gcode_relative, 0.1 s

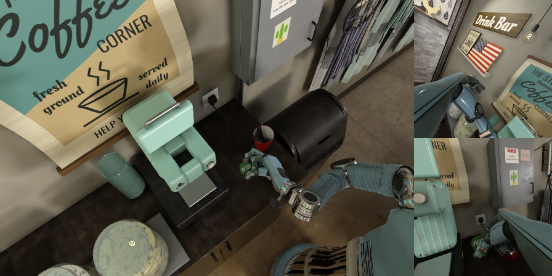R 452 -276 218, 73 8 -68, 23 -96 13, 18, tips 17 58 128, 16 116 127, 7 69 77, -10 62 59, -22 63 51. L 437 188 743, 23 -90 -37, -96 -28 7, 108, tips 16 -23 126, 25 -155 127, 7 -155 127, -11 -156 122, -28 -156 103. Camera 446 111 1190, 15 -44 -88, -98 -16 -9

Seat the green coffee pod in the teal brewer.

T1 G91 G1 X-0.1 Y6.3 Z22.5 A0.1 B-0.4 C-1.1 S3.0
T1 M100 (ring) -0.1 1.0 -1.1
